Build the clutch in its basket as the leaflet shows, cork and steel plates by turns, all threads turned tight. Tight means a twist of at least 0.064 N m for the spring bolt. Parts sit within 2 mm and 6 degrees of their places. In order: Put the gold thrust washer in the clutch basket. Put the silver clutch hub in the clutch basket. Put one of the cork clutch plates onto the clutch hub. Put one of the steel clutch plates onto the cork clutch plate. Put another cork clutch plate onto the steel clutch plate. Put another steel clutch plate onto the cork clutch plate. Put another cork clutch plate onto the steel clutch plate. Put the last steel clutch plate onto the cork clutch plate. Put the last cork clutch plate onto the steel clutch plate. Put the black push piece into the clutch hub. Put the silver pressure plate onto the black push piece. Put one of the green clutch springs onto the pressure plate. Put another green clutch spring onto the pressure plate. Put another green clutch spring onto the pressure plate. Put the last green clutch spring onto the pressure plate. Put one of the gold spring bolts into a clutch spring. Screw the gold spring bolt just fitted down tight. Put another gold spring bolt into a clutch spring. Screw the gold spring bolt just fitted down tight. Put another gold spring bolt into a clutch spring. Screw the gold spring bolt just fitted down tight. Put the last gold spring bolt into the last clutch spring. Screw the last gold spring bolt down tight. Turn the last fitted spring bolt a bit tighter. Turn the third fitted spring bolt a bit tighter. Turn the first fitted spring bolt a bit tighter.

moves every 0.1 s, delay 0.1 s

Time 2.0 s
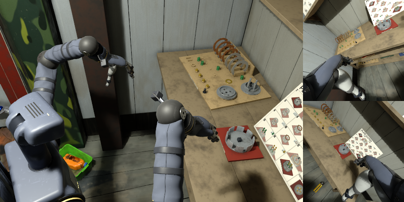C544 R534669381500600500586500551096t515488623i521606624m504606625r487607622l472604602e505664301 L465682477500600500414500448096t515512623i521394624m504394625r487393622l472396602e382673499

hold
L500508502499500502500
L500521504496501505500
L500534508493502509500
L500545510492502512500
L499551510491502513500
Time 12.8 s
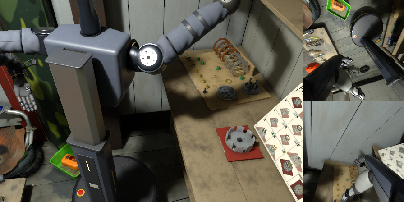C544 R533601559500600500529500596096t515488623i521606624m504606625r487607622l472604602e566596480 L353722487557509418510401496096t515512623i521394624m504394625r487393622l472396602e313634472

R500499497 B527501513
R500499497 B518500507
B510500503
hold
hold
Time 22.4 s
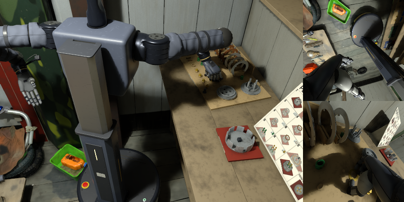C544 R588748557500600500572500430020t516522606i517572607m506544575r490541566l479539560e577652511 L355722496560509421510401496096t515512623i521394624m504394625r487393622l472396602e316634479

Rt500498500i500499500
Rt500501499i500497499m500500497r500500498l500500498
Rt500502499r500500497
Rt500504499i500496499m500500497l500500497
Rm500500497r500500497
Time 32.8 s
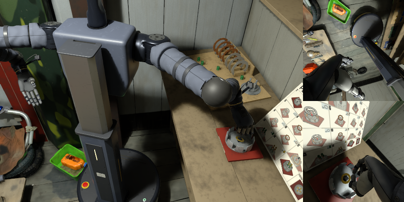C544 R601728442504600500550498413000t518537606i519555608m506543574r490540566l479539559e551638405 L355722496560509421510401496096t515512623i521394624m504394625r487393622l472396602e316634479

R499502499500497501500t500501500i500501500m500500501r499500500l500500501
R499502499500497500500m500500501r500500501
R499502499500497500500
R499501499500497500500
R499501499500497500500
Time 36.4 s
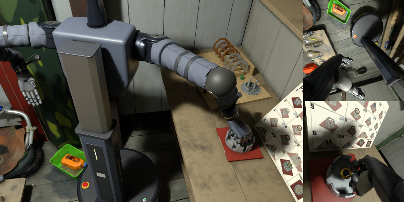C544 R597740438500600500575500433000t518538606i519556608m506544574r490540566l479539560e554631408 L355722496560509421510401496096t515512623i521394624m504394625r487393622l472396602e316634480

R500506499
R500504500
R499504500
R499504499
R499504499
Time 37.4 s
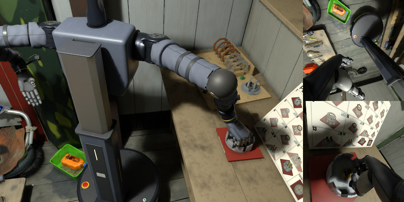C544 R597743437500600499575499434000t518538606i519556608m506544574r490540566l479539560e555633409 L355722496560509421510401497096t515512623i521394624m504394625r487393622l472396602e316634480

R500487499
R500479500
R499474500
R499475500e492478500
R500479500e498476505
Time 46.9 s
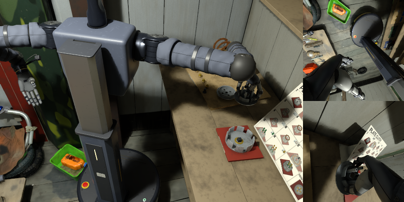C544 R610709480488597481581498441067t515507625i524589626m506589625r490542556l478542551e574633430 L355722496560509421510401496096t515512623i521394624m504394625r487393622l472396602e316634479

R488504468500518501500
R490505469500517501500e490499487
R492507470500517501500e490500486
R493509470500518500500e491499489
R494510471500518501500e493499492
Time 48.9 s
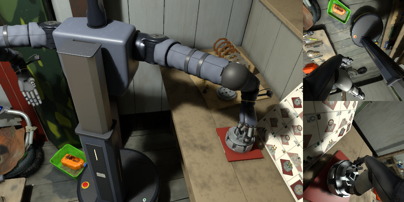C544 R601731442476597497514500401067t515507625i523589626m506589625r490543556l478542551e568634421 L355722496560509421510401496096t515512623i521394624m504394625r487393622l472396602e316634479

R500511500e503506503
R500507500
R500504500
hold
hold
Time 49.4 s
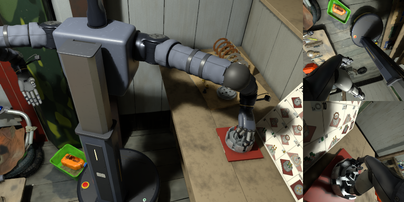C544 R601737442476597497515501401067t515507625i524589626m506589625r490543556l478542551e570637423 L355722496560509421510401496096t515512623i521394624m504394625r487393622l472396602e316634479

hold
Rt500519498i499490500m501490499
Rt501500500i499500500m500499500
Rt500499500i500502500m500501500
Rt500498500i500503500m500503500
Rt500498500i500503500m500503500
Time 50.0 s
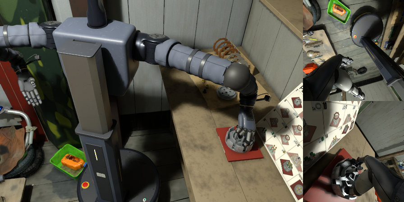C544 R601737442476597497515501401071t516504624i524591626m507590625r490543556l478542551e570637423 L355722496560509421510401496096t515512623i521394624m504394625r487393622l472396602e316634479

hold
R500495500t500499500i500499500m500502500
R500485500i500497500
R499476500t500498500m500499500r500499504l500499503
R499469499t500499500i500499500m500498500
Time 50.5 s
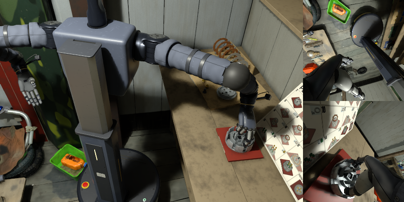C544 R601733442476597497515501401075t515502624i524591626m507593626r490543556l478542551e568634421 L355722496560509421510401496096t515512623i521394624m504394625r487393622l472396602e316634479

R500468500t499500500r500498507l501498506
R500471500t500501500e489494489
R500480500r500500503l500500503
R500492500500500500500t500501500i500501500r500500502l500500502
Rr500500502
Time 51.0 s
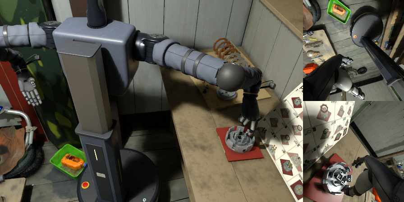C544 R601719442476597497515501401074t515502624i524590626m507591626r490541563l478539557e563631416 L355722496560509421510401496096t515512623i521394624m504394625r487393622l472396602e316634479

hold
Rr500500501l501500501
Rm500499500
Rt500497500i498505500m499487497
Rt500492500i495510500m498465482
Rt500488499i494511499m499459463
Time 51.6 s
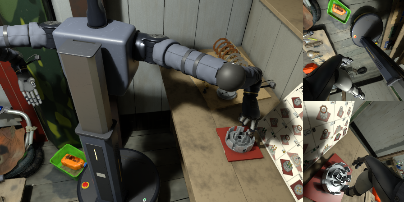C544 R601718442476597497515501401072t515499625i522597626m505573620r490541566l479539559e563631416 L355722496560509421510401496096t515512623i521394624m504394625r487393622l472396602e316634479

Rt500489499i494508498m501470455
Ri496504498
hold
hold
Rm500500499
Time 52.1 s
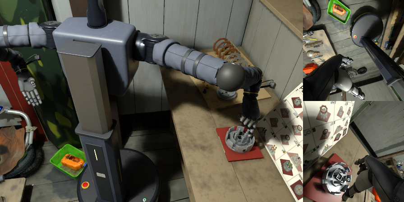C544 R601718442476597497515501401070t515488623i515602625m506543575r490541566l479539559e563631416 L355722496560509421510401496096t515512623i521394624m504394625r487393622l472396602e316634479

Rt500504501i499500500
R501499498499497500500t500513501i500492500
R503497493498493500500t500515501i500489500
R504495488497489499500t500511501i500490500
R505493485495486499500i500489500
R505491484494484500500t500504499i500489500
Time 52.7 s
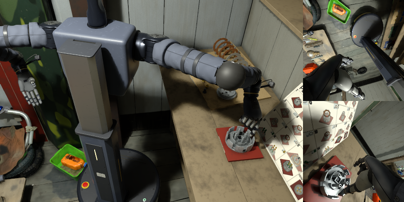C544 R602717438478597490527497404047t515504625i515589626m506543575r490541566l479539559e561628415 L355722496560509421510401496096t515512623i521394624m504394625r487393622l472396602e316634479

R505488485494482500500t500509500i500490500
R506483487494482501500t500510500i500489500
R506478491494483501500t500509500i500488500e488488493
R506472497495483502500t500509500i500487500e487486494
R507466502495483502500t500509500i500494500e488482497
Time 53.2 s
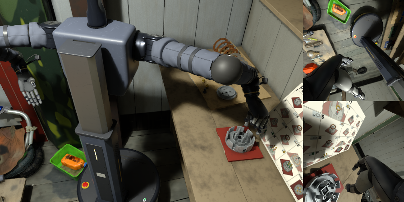C544 R606707430482595473557487419027t515515625i515570626m506543574r490541566l479539559e555620412 L355722496560509421510401496096t515512623i521394624m504394625r487393622l472396602e316634479

R507462509494483502500t500510499i500495499e490482499
R507459517494483503500t500502499i500497499
R507460524495483504500t500508498i501488497m500500498r500500499l500500499
R506462530496483504500t500503500i500499500m500501500r500500501l500499500
R505466534496483504500i500503501m500500501l500500501
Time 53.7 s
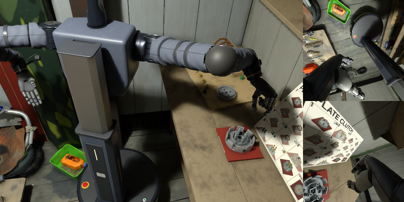C544 R610685439489590458581485444009t515526624i516558624m506543573r490541565l479539559e552611413 L355722496560509421510401496096t515512623i521394624m504394625r487393622l472396602e316634479

R504471537496482504500t500502501m500500501r500500501l500500501
R503476538496482504500t501507499i501494499m500500499r500500499l500500499
R501480539496483504500t501517495i502483494m500500497r500500497l500500497
R500483540497483504500t499500500i499502500m500499500r500499500l501500500e515503512
R500487540497483505500t499495502m500500501r500500501l500500501e516506512
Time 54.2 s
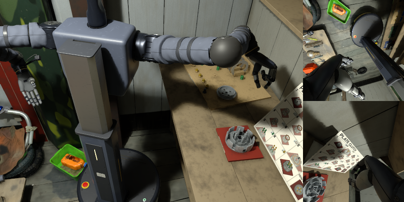C544 R612672457497586449595488473000t516535623i517555623m506544573r490540565l478539558e556609418 L355722496560509421510401496096t515512623i521394624m504394625r487393622l472396602e316634479

R499490539497483505500
R499492539497482504500t500497501
R498494539497482504500
R497496539498483504500
R497498539498483504500
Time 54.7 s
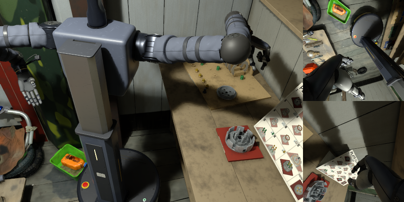C544 R612666479507583445600496507008t515530625i515563625m506544574r490540566l478539559e566612426 L355722496560509421510401496096t515512623i521394624m504394625r487393622l472396602e316634479

R497500538498482504500
R497501538499482504500
R497502538500482504500
R496503539500482504500
R496504539500482503500
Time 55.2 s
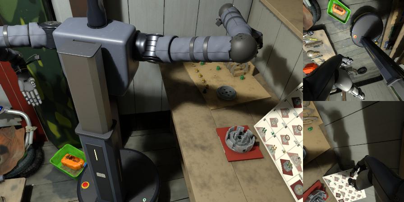C544 R610666501520582447592504540008t515530625i515563625m506544574r490540566l478539559e574618436 L355722496560509421510401496096t515512623i521394624m504394625r487393622l472396602e316634479

R496505539501482503500
R496506539501482503500
R496507539502482502500
R497508540502482502500
R496509541503482502500
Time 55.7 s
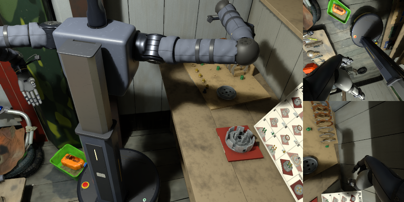C544 R608669526533585458569508571008t515530625i515563625m506544574r490540566l478539559e583631449 L355722496560509421510401496096t515512623i521394624m504394625r487393622l472396602e316634479

R496510541503482501500
R496511542504482500500
R496513544504482501500
R495515545504482500500
R494517546504482500500
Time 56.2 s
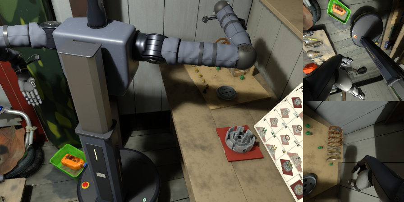C544 R607675548542587474544506590008t515530625i515563625m506544574r490540566l478539559e586642459 L355722496560509421510401496096t515512623i521394624m504394625r487393622l472396602e316634479

R493519547504482500500e501522525
R492520547504482499500e499521525
R492521546504482499500e496526527
R491524546503482499500e495524526
R494526544503483501500e494521526
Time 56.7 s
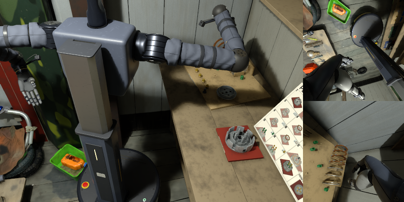C544 R603685575547588495511499599008t515530625i515563625m506544574r490540566l478539559e586657475 L355722496560509421510401496096t515512623i521394624m504394625r487393622l472396602e316634479

R498526541503483503500
R510526530504486506500
R525525515505491509500
R526525505504495507500
R516525501
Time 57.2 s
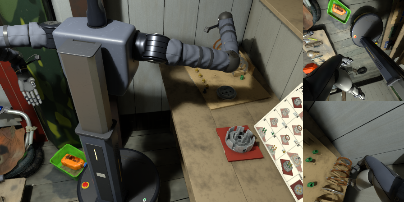C544 R607701594537592514483492598008t515530625i515563625m506544574r490540566l478539559e582667487 L355722496560509421510401496096t515512623i521394624m504394625r487393622l472396602e316634479

R506519500501500501500
hold
R500501500
hold
R500500499
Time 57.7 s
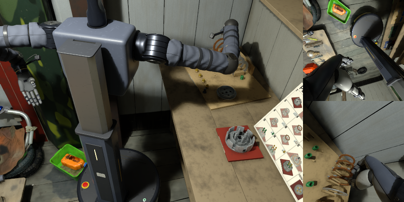C544 R610708595536592515482491598008t515530625i515563625m506544574r490540566l478539559e582669487 L355722496560509421510401496096t515512623i521394624m504394625r487393622l472396602e316634479

R502505500
R506512501
R507518502499500501500
R508520502
R507518502
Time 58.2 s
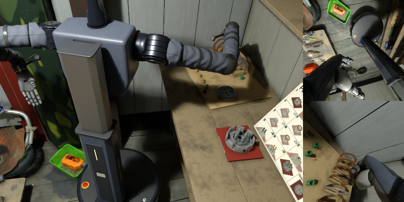C544 R612714595535593515482491598008t515530625i515563625m506544574r490540566l478539559e580671489 L355722496560509421510401496096t515512623i521394624m504394625r487393622l472396602e316634479

R506514502
R503509501
hold
hold
Rt500502500
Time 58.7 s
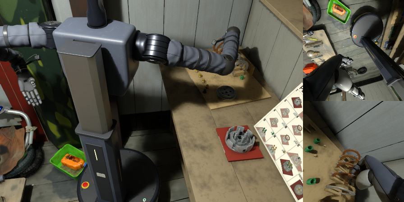C544 R614719596535593514483491598008t515530625i515563625m506544574r490540566l478539559e579673490 L355722496560509421510401496096t515512623i521394624m504394625r487393622l472396602e316634479

Rt500506500i500496501
Rt500506500
Rt500506500i501494500
Rt500505500i501493500
Rt500505500i501493500
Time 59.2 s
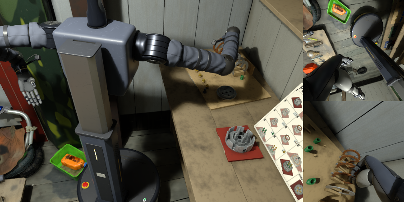C544 R614719596535592514483491598000t515538625i516557626m506544574r490540566l478539559e579673490 L355722496560509421510401496096t515512623i521394624m504394625r487393622l472396602e316634479

Rt500505500i501494499
Rt500504499i501494498
Rt501509496i501491496m500500498r500500498l501500499
Rt502515494i502489496m500500497r500500497l501500497
Rt502517494i502490496m500500497r500500497
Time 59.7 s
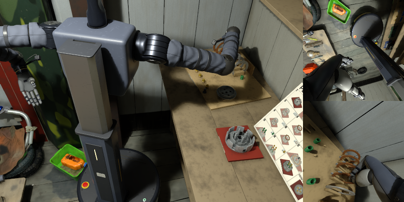C544 R614719596535592514483491598000t515537625i517551625m506544573r490540565l479539559e579673490 L355722496560509421510401496096t515512623i521394624m504394625r487393622l472396602e316634479

R499493499t502515494m500500497r500500497l501500497
R496483499i501491496m500500497r500500497
R495476498i501491496m500500497r500500497l501501498
R494475498m500500497r500500497l500500498
R496482499
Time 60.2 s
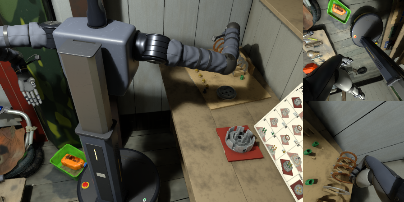C544 R612710595535592515483491598000t515537625i517550625m506544567r490540560l479540554e581670488 L355722496560509421510401496096t515512623i521394624m504394625r487393622l472396602e316634479

R499492500t502516495i501492497m500500497r500501497l500500498
hold
Rm500500497l500501499
hold
R499491500m500501498r499501499l500501499
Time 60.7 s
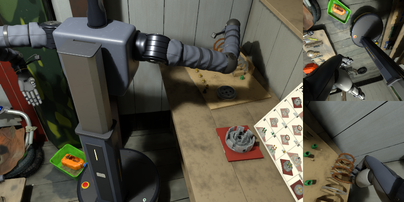C544 R612708595535592514483491598000t515537625i517550625m506544563r490541557l479540552e581669488 L355722496560509421510401496096t515512623i521394624m504394625r487393622l472396602e316634479

R499478500
R500465500
R500456499i501493497r500502499l500501499
R498460488497501500500
R496471471491503500500
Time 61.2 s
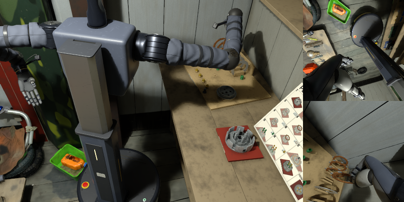C544 R611690593535593513483493598000t515537625i517550625m506545562r490543556l478542551e583663488 L355722496560509421510401497096t515512623i521394624m504394625r487393622l472396602e316634479

R494485458486504500500
R494496451483504500500
R494503449482504501500
R494506449482504501500
R494507448482504500500
